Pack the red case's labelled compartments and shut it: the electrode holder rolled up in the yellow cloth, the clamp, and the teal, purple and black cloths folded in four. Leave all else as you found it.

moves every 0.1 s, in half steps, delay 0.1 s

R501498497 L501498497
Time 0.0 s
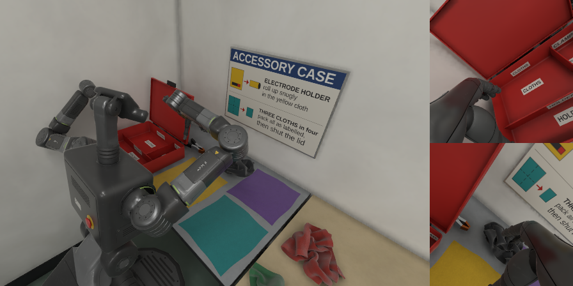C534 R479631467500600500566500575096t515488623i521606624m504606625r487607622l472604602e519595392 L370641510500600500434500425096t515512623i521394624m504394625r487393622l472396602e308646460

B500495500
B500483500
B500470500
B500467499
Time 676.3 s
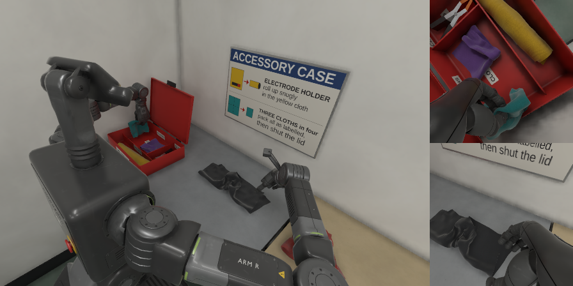C534 R551647399452586519557514581060t514509624i521584625m504584625r487585622l472587609e550610291 L383657538448568551450427547000t515451621i521439626m504441625r488445622l473443610e360605463

L497528502496500498500
L503524493496500498500
L513520483498500497500
L521514476498500497500
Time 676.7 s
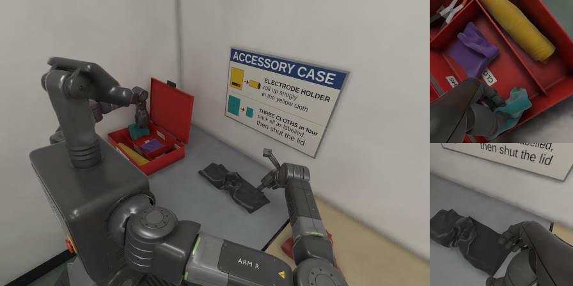C534 R551648399452586518557514581060t514509624i521584625m504584625r487585622l472587609e550610292 L384664538449571549449430549000t515451621i521439626m504441625r488445622l473443610e361608463

L524514474498500497500
L524514474
L524516474498500497500
L524518474
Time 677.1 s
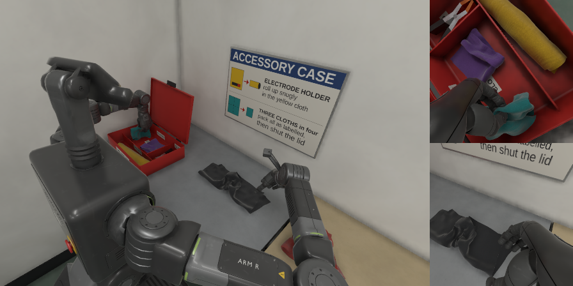C534 R551648399452586519557514581060t514509624i521584625m504584625r487585622l472587609e550610291 L388667534450572548448431550000t515451621i521439626m504441625r488445622l473443610e360609463

L522518475496500498500
L523518477496500498500
L523520477495500496500
L522520478496500493500
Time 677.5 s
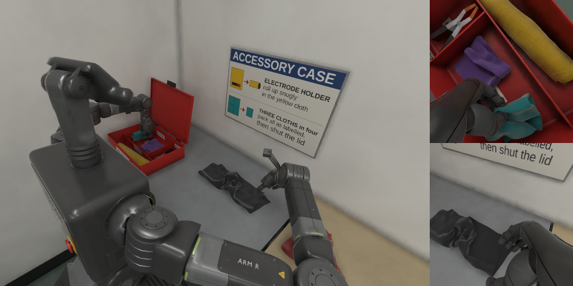C534 R551648399452586519557514581060t514509624i521584625m504584625r487585622l472587609e550610292 L393672529452574546447433552000t515451621i521439626m504441625r488445622l473443610e359611462

L520518479496500493500
L518516480494500494500
L515512482
L511510487498500497500
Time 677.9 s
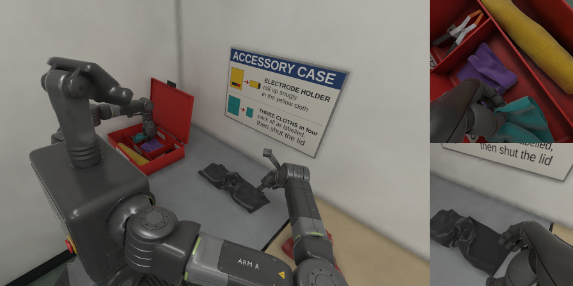C534 R551648399452586519557514581060t514509624i521584625m504584625r487585622l472587609e550610292 L398676524455578543444438554000t515451621i521439626m504441625r488445622l473443610e359613462

L505504492
hold
hold
L499494498
L499492498t501496498i499509497m500503499r500499500l500499500
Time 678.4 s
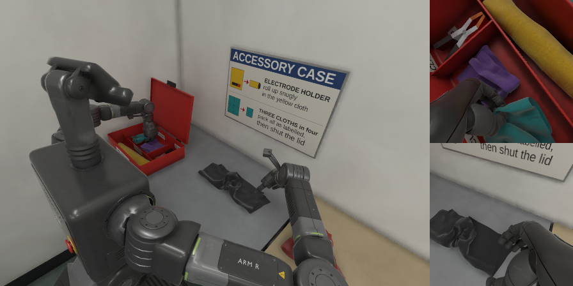C534 R551648399452586519557514581060t514509624i521584625m504584625r487585622l472587609e550610292 L399677523456579543443438554000t515451621i521439626m504441625r488445622l473443610e359613462

L501492497t500511502i500501499m500496500r500492500l500494500
L502492496t500514504i500501500m500498501r500494500
L502490496t500520503i500494500m500492501r500491500l501493500
L504488495t500511502i500497501m500498501r500497500l500497500
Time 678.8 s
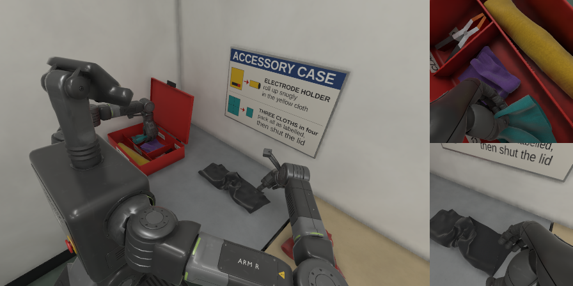C534 R551648399452586519557514581060t514509624i521584625m504584625r487585622l472587609e550610292 L399676523456579543443438554008t515462624i521440625m504439625r488439622l473438610e359613462

L505486492t500510500i500493500m500494500r500493500l500493500
L506484491t500502500i500499500m500499500r500499500l499497500
L508482490t500506500i500494500m500494500r500494500l500493500
L510478489t500508500i500491500m500492500r500492500l500491500
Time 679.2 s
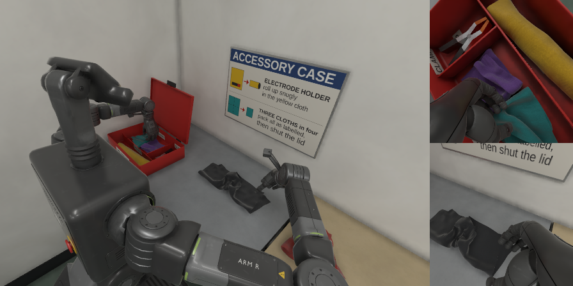C534 R551648399452586519557514581060t514509624i521584625m504584625r487585622l472587609e550610292 L401673522456579543443438554025t515473624i521434625m504433626r488433622l473431610e359612462

L512472486i500492500
L516466484e498484501
L517462482
L516460484
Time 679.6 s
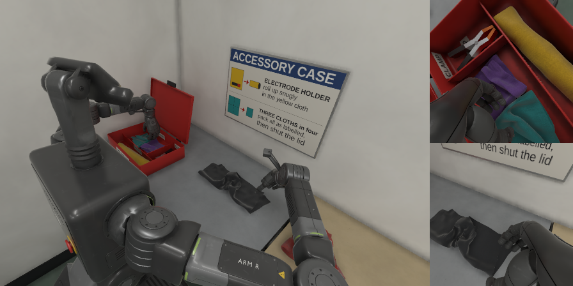C534 R551648399452586519557514581060t514509624i521584625m504584625r487585622l472587609e550610292 L404667519456579543443438554039t515480624i521426625m504426626r488426622l473423610e358609462

L514462485
L511464487
L508470490
L506478494
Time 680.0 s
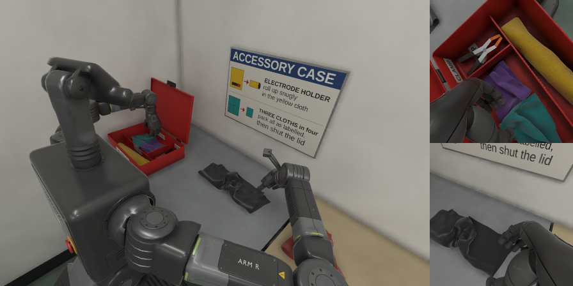C534 R551648399452586519557514581060t514509624i521584625m504584625r487585622l472587609e550610292 L406660517456579543443438554040t515480624i521426625m504426626r488425622l473423610e358607462

L502488496
hold
hold
L497498499502496499500t500496500i500503500m500503500r500503500l500501500
L496498500505490497500t500494500i500505500m500506500r500506500l500503500
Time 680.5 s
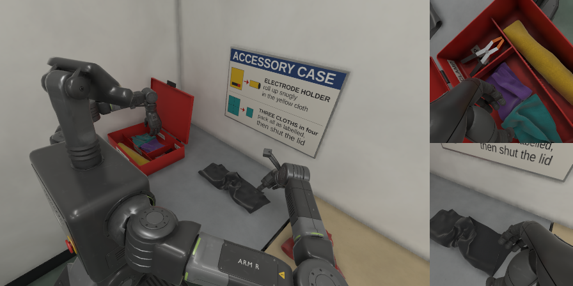C534 R551648399452586519557514581060t514509624i521584625m504584625r487585622l472587609e550610292 L407659516456579543443438554040t515480624i521426625m504426626r488425622l473423610e359607462

L493500500510484494500t500494500i500505500
L491500501514480492500t500493500i500507500m500507500r500507500l500505500
L489502502515476491500t500490500i500511500m500510500r500511500l500510500
L489502502516474492500t500498500i500502500m500501500r500506500
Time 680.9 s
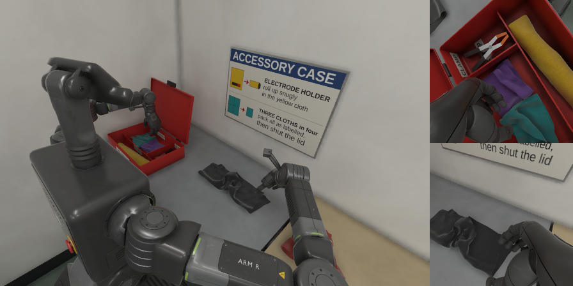C534 R551648399452586519557514581060t514509624i521584625m504584625r487585622l472587609e550610292 L405659517454577544434437542024t515472624i521433626m504434626r488433622l473428610e354607460

L490502503516472492500t501492498i500505499m500503499r500505499l500509500
L489502504517472490500t500498500i500502500m500502500r500500499l500503499
L489502504517474490500t500496499i500505499m500504499
L488500503518474491500t500502501i500499500m500501500r500498500l500498500
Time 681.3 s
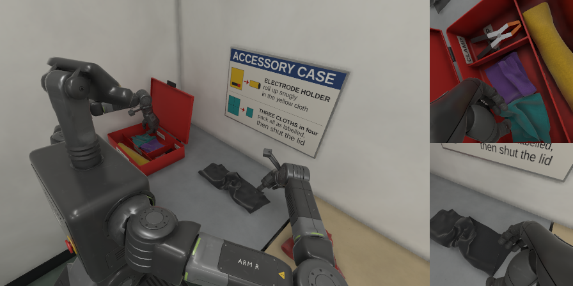C534 R551648399452586519557514581060t514509624i521584625m504584625r487585622l472587609e550610292 L403660518450575543424438520012t515466624i521439625m504438625r488439621l472437609e349607458

L489500502516474492500m500499500
L490502503515472491500t500504501i500496501m500497501r500498500l500498500
L490502503517472490500m500498500
L490502503517474490500t500503500i500498500m500498500r500497500l500498500
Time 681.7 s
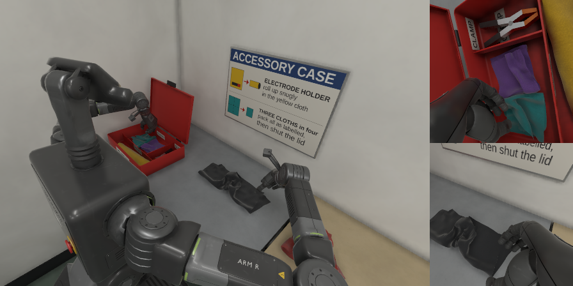C534 R551648398452586519557514581060t514509624i521584625m504584625r487585622l472587609e550610292 L401661519447574542418442497016t515468625i521437626m504438625r488437621l472435609e345607456

L490502503516474492500m500498500l500498500
L490502503516474492500t500502500i500499500
L490502503517474490500t500502500i500498500m500498500r500498500l500498500
L489502504517474490500t500502500i500498500m500498500l500498500
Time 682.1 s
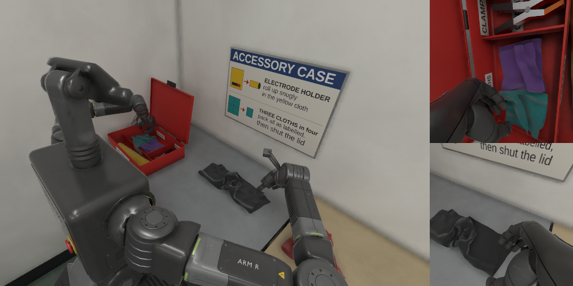C534 R551647398452586519557514581060t514509624i521584625m504584625r487585622l472587609e550610292 L399661520444572540417448478020t515471624i521436625m504436625r488435621l472433609e343607454

L489502504516472492500t500503500i500497500m500498500r500498500l500497500
L490500503516472492500m500498500
L490500503518474491500t500503500i500497500m500497500r500498500l500497500
L489502504518474491500m500498500r500498500
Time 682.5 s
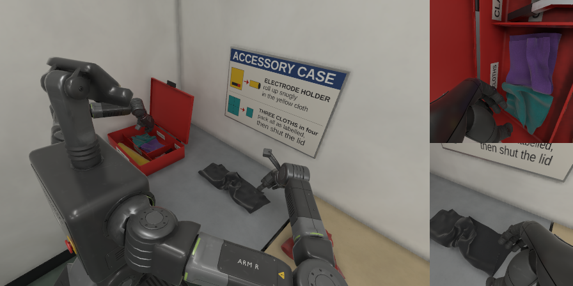C534 R551647399452586519557514581060t514509624i521584625m504584625r487585622l472587609e550610292 L397662521441571537422459453026t515474625i521433625m504433625r488433621l472430609e341607453

L490502503515474491500t500503500i500498500m500497500r500497500l500498500
L490502503515472491500i500498500l500498500
L489502504518472491500t500502500i500498500m500498500r500497500l500498500
L490502503518474491500t500502500i500498500m500498500l500498500
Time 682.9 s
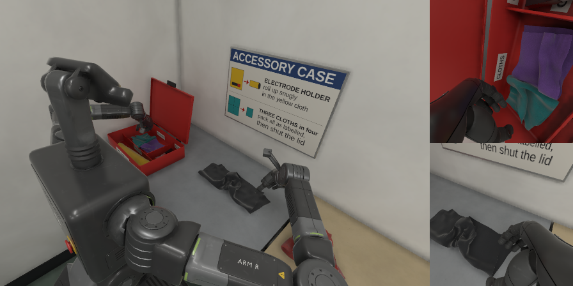C534 R551647398452586519557514581060t514509624i521584625m504584625r487585622l472587609e550610292 L395663522439571534429469437031t515476624i521430625m504430625r488430621l472428609e340608452

L490500503516476492500t500502500i500498500m500498500r500498500l500498500
L492500502514478492500t500502500i500498500l500498500
L494500501510482494500t500502500m500498500r500498500l500498500
L494500501509486495500m500499500r500499500
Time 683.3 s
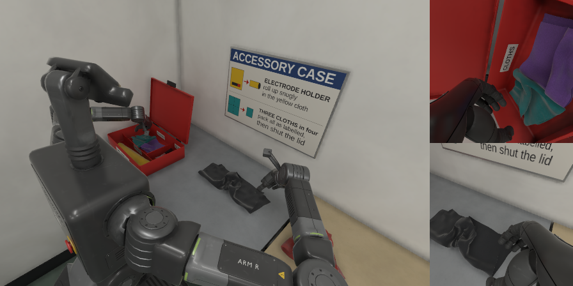C534 R551647398452586519557514581060t514509624i521584625m504584625r487585622l472587609e550610292 L392664523437571531441483421036t515479624i521428625m504428625r488427621l472425609e341609453

hold
hold
hold
L498500501
